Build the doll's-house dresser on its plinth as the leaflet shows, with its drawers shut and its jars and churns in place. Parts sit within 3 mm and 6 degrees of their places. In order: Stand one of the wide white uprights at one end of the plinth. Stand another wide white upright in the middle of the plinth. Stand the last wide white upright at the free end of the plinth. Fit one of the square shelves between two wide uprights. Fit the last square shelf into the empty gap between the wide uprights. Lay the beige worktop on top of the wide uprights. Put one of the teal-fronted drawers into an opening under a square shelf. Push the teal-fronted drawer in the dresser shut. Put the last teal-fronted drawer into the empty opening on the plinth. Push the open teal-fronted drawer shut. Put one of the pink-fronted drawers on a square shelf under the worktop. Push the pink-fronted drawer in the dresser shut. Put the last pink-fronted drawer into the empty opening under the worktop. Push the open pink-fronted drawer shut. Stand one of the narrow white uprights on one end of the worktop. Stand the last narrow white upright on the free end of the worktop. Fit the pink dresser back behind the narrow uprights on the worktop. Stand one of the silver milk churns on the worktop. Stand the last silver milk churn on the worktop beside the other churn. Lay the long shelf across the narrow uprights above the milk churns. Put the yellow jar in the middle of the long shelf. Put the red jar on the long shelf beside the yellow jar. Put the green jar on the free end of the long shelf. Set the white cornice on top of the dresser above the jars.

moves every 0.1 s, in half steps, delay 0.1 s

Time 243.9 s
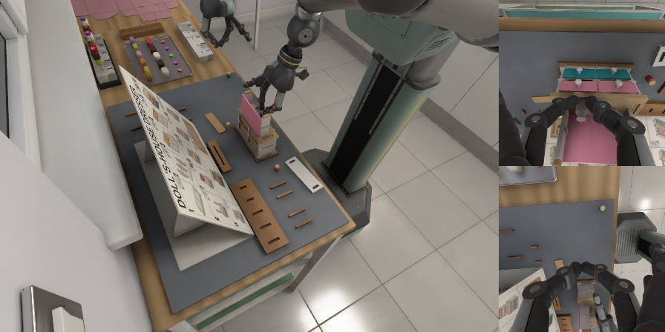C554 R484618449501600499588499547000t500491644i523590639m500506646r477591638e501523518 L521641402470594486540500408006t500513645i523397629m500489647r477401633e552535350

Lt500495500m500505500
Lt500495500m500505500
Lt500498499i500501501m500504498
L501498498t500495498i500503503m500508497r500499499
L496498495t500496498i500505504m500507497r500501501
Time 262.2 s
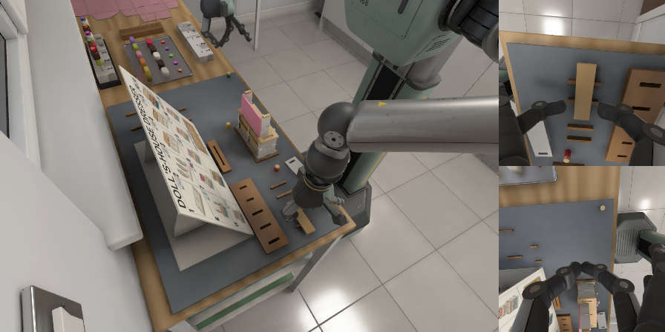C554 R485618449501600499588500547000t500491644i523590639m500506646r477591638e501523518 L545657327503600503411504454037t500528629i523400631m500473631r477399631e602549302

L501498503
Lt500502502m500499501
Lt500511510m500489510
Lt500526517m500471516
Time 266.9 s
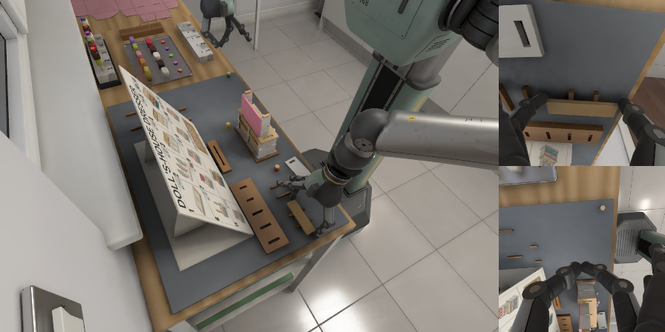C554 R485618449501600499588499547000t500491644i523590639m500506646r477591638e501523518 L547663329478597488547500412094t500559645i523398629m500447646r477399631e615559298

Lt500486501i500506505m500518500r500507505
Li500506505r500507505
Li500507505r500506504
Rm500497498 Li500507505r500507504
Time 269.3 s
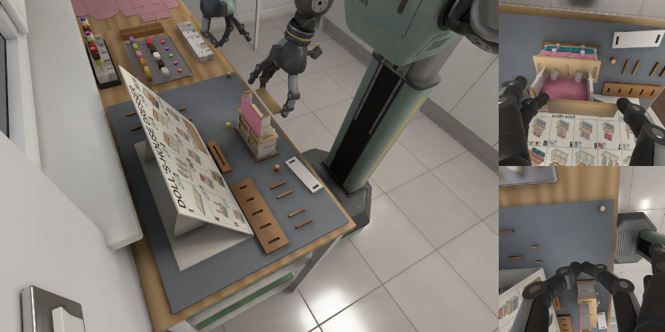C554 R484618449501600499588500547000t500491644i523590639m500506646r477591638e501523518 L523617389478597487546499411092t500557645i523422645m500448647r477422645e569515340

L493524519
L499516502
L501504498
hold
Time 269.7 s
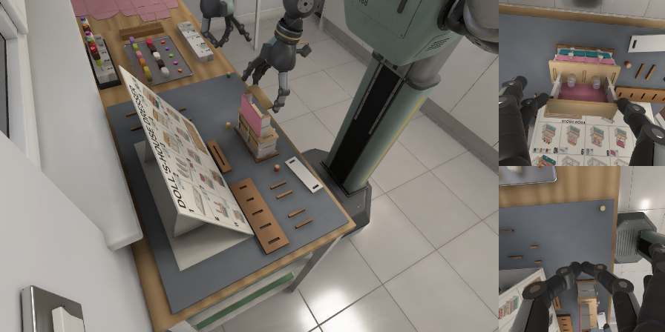C554 R484618449501600499588499547000t500491644i523590639m500506646r477591638e501523518 L519622395478597487547499412092t500557645i523422645m500448647r477422645e563517346

hold
hold
hold
L505500498
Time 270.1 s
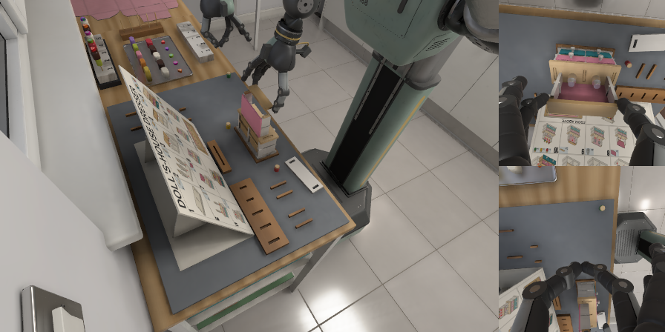C554 R484618449501600499588500547000t500491644i523590639m500506646r477591638e501523518 L519622395477597487546499411092t500557645i523422645m500448647r477422645e563518345

L506500496
hold
hold
hold
L503504499
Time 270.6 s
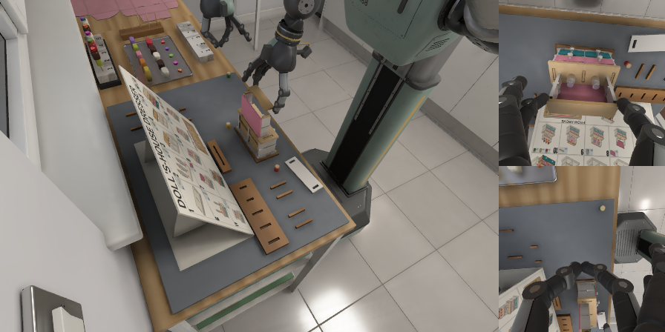C554 R484618449501600499588499547000t500491644i523590639m500506646r477591638e501523518 L520622395477597487546499411092t500557645i523422645m500448647r477422645e563518345

L504510497499498502500
Rm500497498 L504514497
L504512497
L504514497
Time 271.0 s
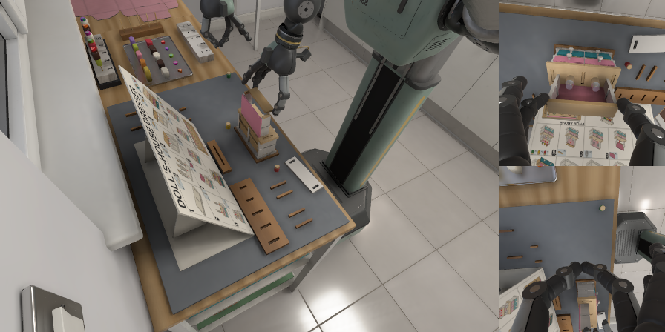C554 R484618449501600499588499547000t500491644i523590639m500506646r477591638e501523518 L520624395477596487547499412092t500557645i523422645m500448647r477422645e562519345

L503516499
L503520499
L503524499
L504528500
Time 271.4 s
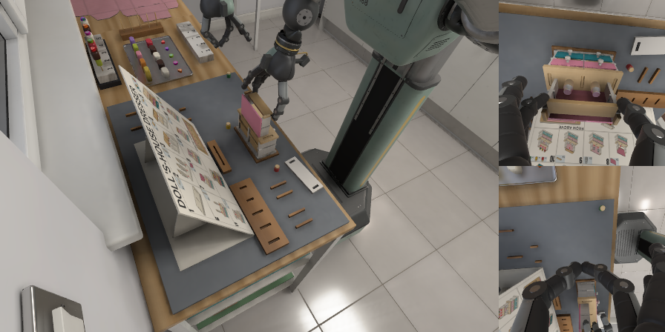C554 R484618449501600499588499547000t500491644i523590639m500506646r477591638e501523518 L520628394477596487547499412092t500557645i523422645m500448647r477422645e561521345

L503528499
L501520498
L499512497
hold
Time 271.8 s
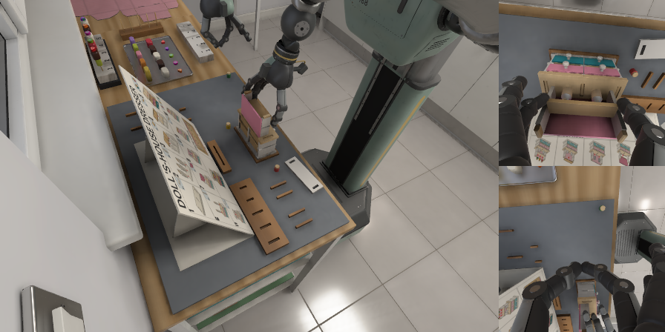C554 R484618449501600499588499547000t500491644i523590639m500506646r477591638e501523518 L519634394477596487547499412092t500557645i523422645m500448647r477422645e558525346

hold
hold
Rt500500499i500502499m500498499r500501499 L503500499t500493500m500509500
Rt500493500i500506496m500506500r500506496 Lt500499500m500500501
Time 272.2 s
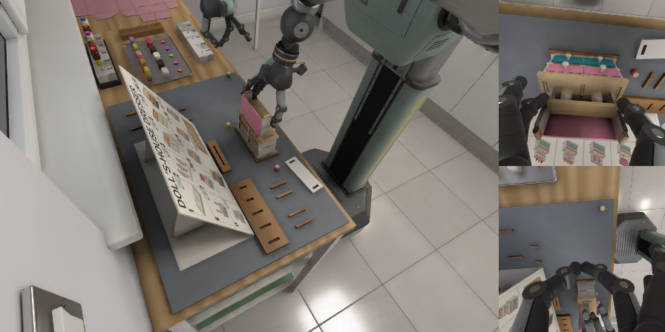C554 R484618449501600499588500547000t500491644i523590639m500506646r477591638e501523518 L519634394477596487547499412092t500557645i523422645m500448647r477422645e558526346

Rt500486501i500510493m500515501r500510492 Lt500501500m500499500
Rt500485501i500511492m500517501r500511492
Rm500513501 Lt500502500m500501500
Rt500494500m500506500 Lm500499500
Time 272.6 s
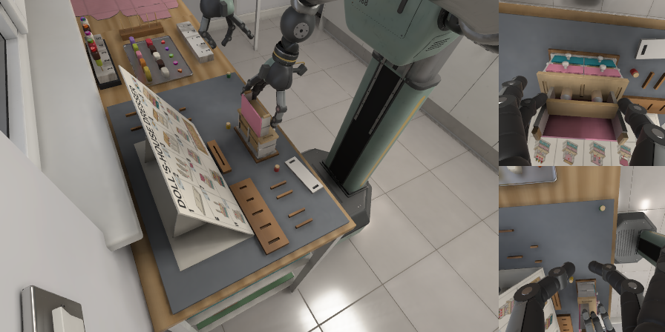C554 R484618449501600499588499547021t500480645i523601631m500519647r477600631e501523518 L519634394477596487547499412095t500559645i523422645m500446647r477422645e558526346

Lt500502501m500498500
Ri500502498
R505504491498498499500 Lt500502500i500493497m500497500r500493497
R507518474495498497500 Lt500503500i500486492m500495500r500486492
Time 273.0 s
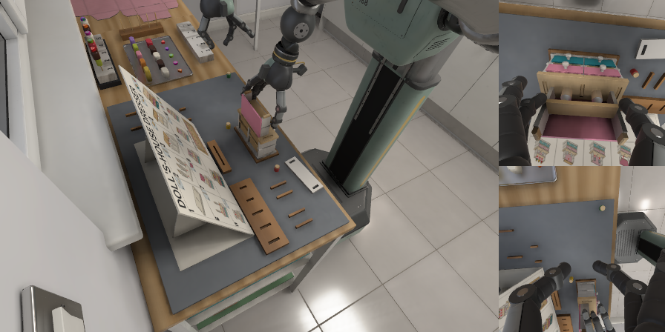C554 R484618449501600499588499547029t500476645i523601631m500522647r477602629e501523518 L519634394477596487547499412099t500561646i523422645m500444647r477422645e558526346

R511534452490496493500t500501500m500499500 Li500486492m500495500r500481488
R515550431485494490500 Li500487491r500484489
R517560419480492487500 L506496501t500500499i500488491r500488491
R516562416478492486500e472544459 L517494506i500490492r500493494e501490507
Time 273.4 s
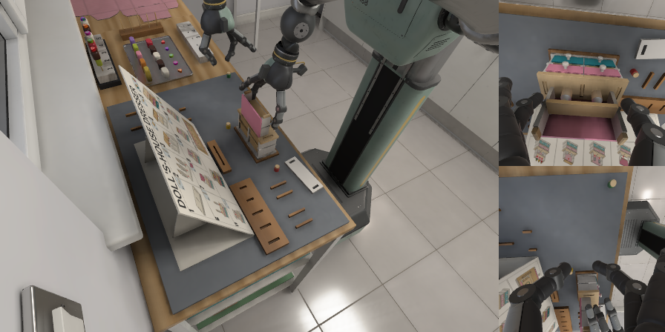C554 R487627437507599491587498550028t500476645i523601631m500522647r477602629e497528513 L519634394477596487547499412106t500564646i523406636m500440647r477404634e558526346

R517562414477492488500e474546455 L525480513r500495496
R519564415477492488500e475552453 L528458515
R518562417479492489500 L529448506500502500500
R517560419479492489500 L528452494498510499500i500499499
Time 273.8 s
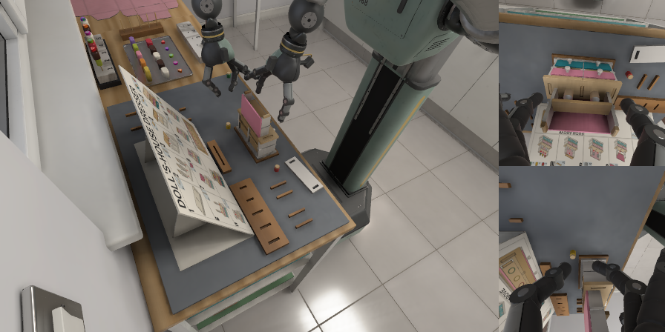C554 R490641418518595476583498556027t500477645i523601631m500522647r477602629e491538503 L524628397476596487547499412106t500563645i523398630m500439647r477397629e560522347

R513552435481494493500 L526464466496526494500
R508544462488496496500 L528478431494546486500
R506528485 L530486405491562482500
R505512494 L533488391491570482500e585498413
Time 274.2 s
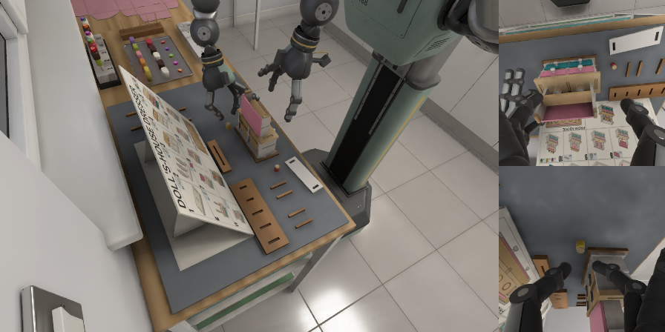C554 R492652407524591468581499559027t500477645i523601631m500521647r477602629e488548496 L529622387480597489523494403106t500563645i523398629m500439647r477397629e568517338

L534488389493574483500e591500419
R502498501 L536488390493576483500e591506428
L534488389496576482500e588510437
L532488389497576483500e585512449
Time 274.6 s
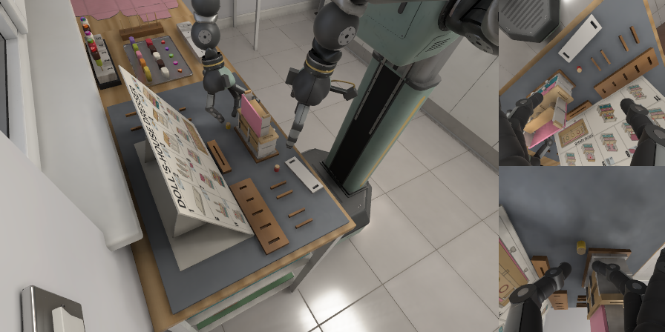C554 R492652406524591467581500559027t500477645i523601631m500521647r477602629e488549495 L537620363489599494467490406106t500563645i523398629m500439647r477397629e588517320

L531488390498576486500e576510460
R502498501 L533488391500576487500e569510470
L530490405499566488500
L524492431500550491500
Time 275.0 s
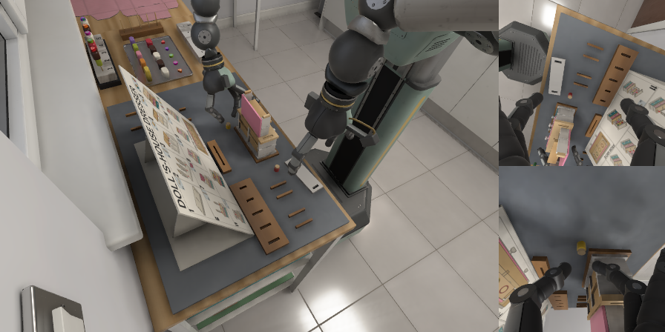C554 R492652406524591467581500559027t500477645i523601631m500521647r477602629e488549495 L544618339498600499422498437106t500563645i523398629m500439647r477397629e607519310

L514494460500532496500
hold
L501498498498502499500
L501498503
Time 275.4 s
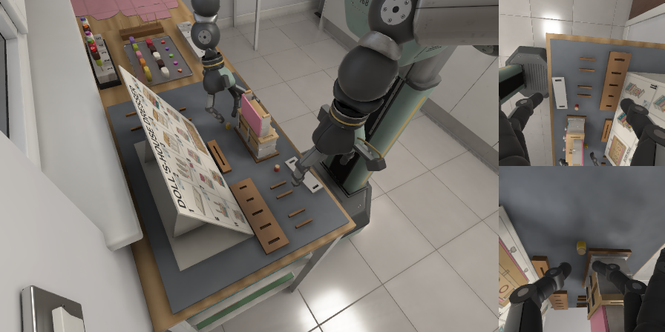C554 R492652406524591467581500559027t500477645i523601631m500521647r477602629e488549495 L546617332500600500412500453106t500563645i523398629m500439647r477397629e613520308

hold
hold
hold
L500498504
hold
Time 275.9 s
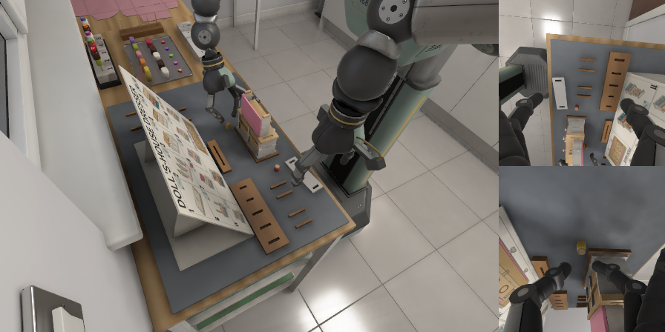C554 R492652406524591467581500559027t500477645i523601631m500521647r477602629e488549495 L546617332501600500412500453106t500563645i523398629m500439647r477397629e612520309

hold
hold
R504516502498500499500
R505534503
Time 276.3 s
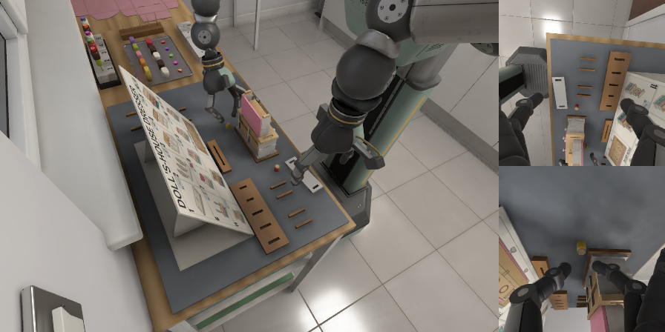C554 R492653406524591467581500559027t500477645i523601631m500521647r477602629e488549495 L546617332501600500412500453106t500563645i523398629m500439647r477397629e612520309

R504536502
R502528501
R502514501
hold
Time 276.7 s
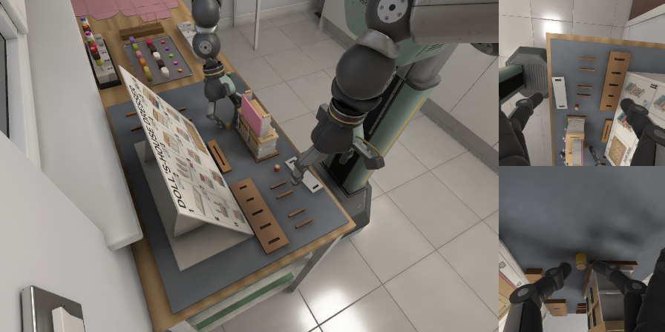C554 R493660406525591467581500559027t500477645i523601631m500521647r477602629e487554494 L546617332501600500412500453106t500563645i523398629m500439647r477397629e612520309

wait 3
Rt500503500i500502498m500497500
Rt500505500m500495500
hold
Rt500505500m500495500
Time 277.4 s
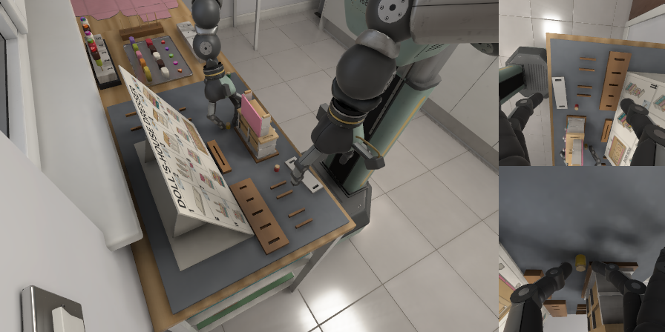C554 R493660406525591467581500559023t500479645i523600631m500520647r477602629e487554494 L546617332501600500412500453106t500563645i523398629m500439647r477397629e612520309

Rt500505500m500495500
Rm500495500
Rt500505500m500495500
Rt500505500m500495500
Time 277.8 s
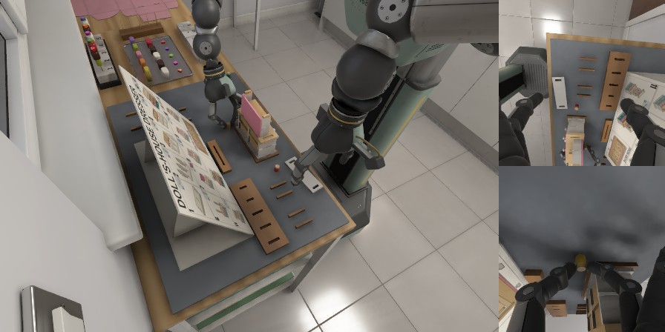C554 R493660406525591467581500559013t500484645i523600631m500514647r477602629e487554494 L546617332501600500412500453106t500563645i523398629m500439647r477397629e612520309

Rt500501500i500502498m500497499
Rt500504498i500500499m500492496r500496503
Ri500496503m500491495r500494505
Rt500507497i500494504m500490496r500494505
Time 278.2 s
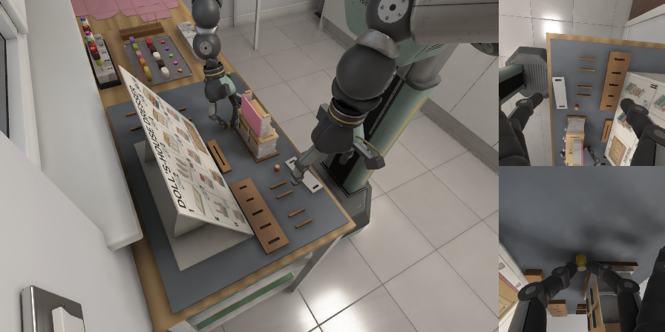C554 R493660406525591467581500559010t500485645i523599632m500512647r477602630e487554494 L546617332501600500412500453106t500563645i523398629m500439647r477397629e612520309

Ri500495504r500494505
Ri500497502r500494505
Rr500493505
R502490501t500507498i500499501m500490497r500493504
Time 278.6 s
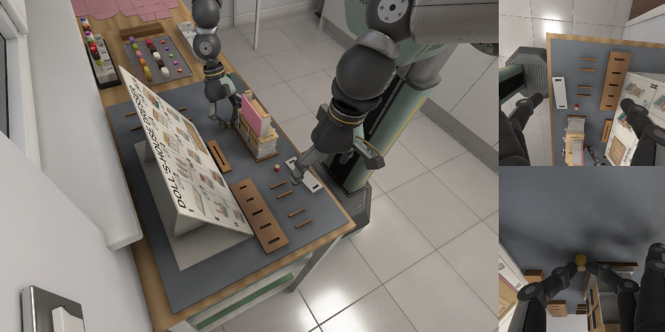C554 R493660406525591467581500559009t500485645i523591639m500512646r477595636e487554494 L546617332501600500412500453106t500563645i523398629m500439647r477397629e612520309

R502476501i500497502r500493504
R506466510500504500500i500496503m500490496r500493504
R515466523502510501500i500497502r500493504
R526462542504520502500i500499500r500493504e509474547
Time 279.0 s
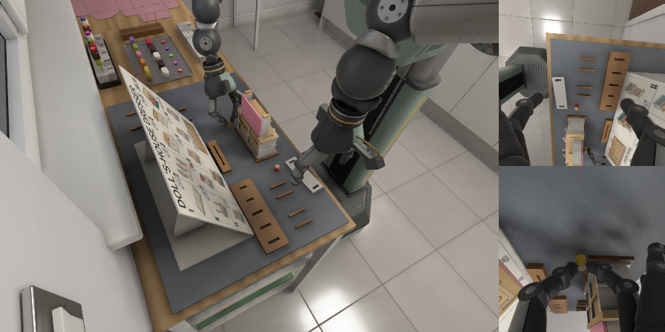C554 R493656407524591467581500558008t500486645i523588640m500512647r477587641e488552496 L546617332501600500412500453106t500563645i523398629m500439647r477397629e612520309

R541456564506532501500
R556442562506544501500i500502498r500496502
R562426541505552503500
R564416510504554502500
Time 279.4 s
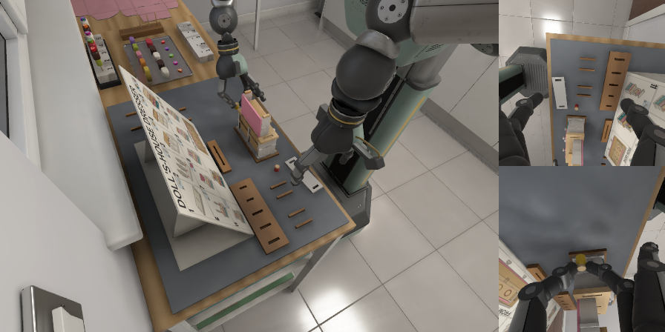C554 R501646418515593465593499538008t500486645i523583643m500512647r477580644e491547511 L546617332501600500412500453106t500563645i523398629m500439647r477397629e612520309

R565416482503554499500e507444474
R563420460503552499500
R559430447500544500500
R546442436497544501500
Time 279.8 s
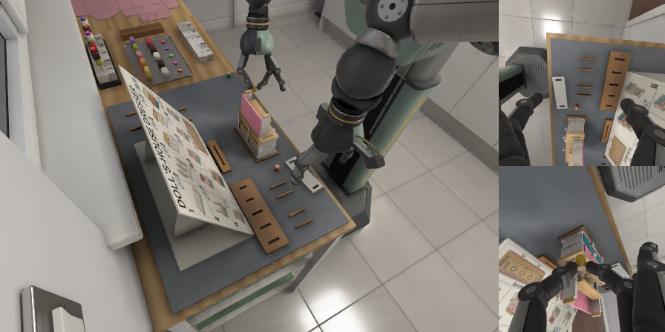C554 R514629416500593464600500499008t500486645i523583643m500512647r477579645e493535508 L546617332501600500412500453106t500563645i523398629m500439647r477397629e612520309

R522462435495546502500
R502484436493542501500e507472412
R488506444494530499500
R482518457496518500500
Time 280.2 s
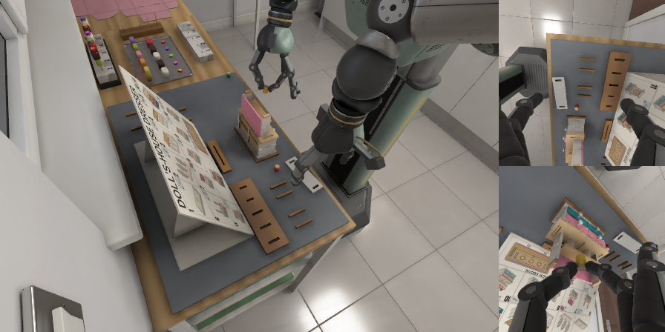C554 R520620402487592463595500467008t500486645i523583643m500512647r477579645e494526487 L546617332501600500412500453106t500563645i523398629m500439647r477397629e612520309

R484526469
R491522482
R498510495
hold
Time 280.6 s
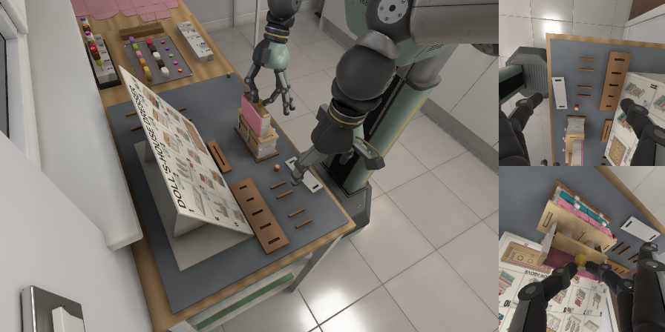C554 R516625394484591463592499460008t500486645i523583643m500512647r477579645e494529479 L546617332501600500412500453106t500563645i523398629m500439647r477397629e612520309

hold
hold
hold
R501498503
hold
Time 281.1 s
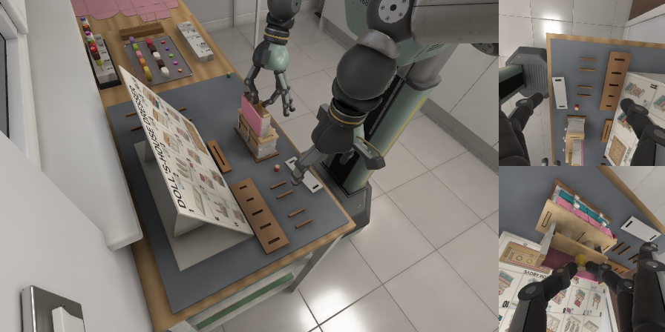C554 R516625394484591462592499460008t500486645i523583643m500512647r477579645e493529479 L546617332501600500412500453106t500563645i523398629m500439647r477397629e612520309

hold
R500504500497500496500
R496510498496502494500
R496512500498502495500
R500512500499500497500
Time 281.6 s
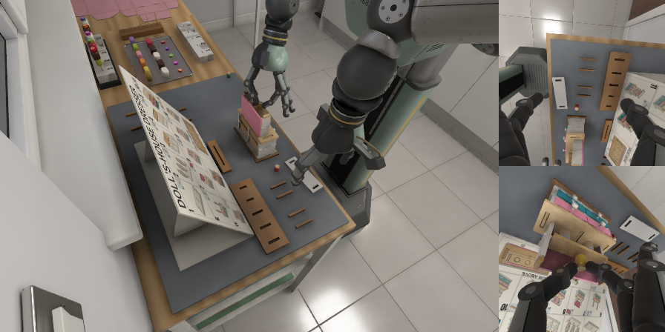C554 R516626393486591461591497460008t500486645i523583643m500512647r477579645e493531480 L546617332501600500412500453106t500563645i523398629m500439647r477397629e612520309

hold
hold
hold
R501500503
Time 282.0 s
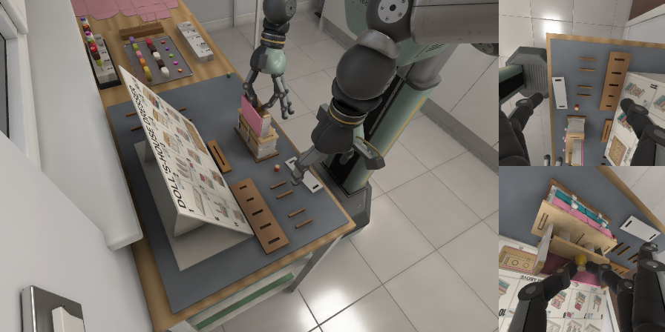C554 R516628393487591461591496460008t500486645i523583643m500512646r477579645e492532480 L546617332501600500412500453106t500563645i523398629m500439647r477397629e612520309

hold
R501496503
R501494503
R502494501
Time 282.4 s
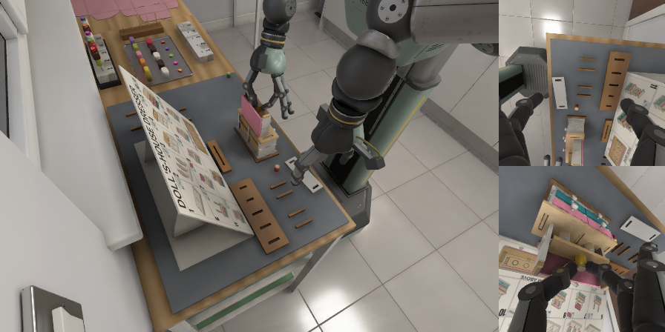C554 R516628393487591461591496460008t500486645i523583643m500512647r477579645e492532480 L546617332501600500412500453106t500563645i523398629m500439647r477397629e612520309

R503496499
R503500499
R502502501
R502502501
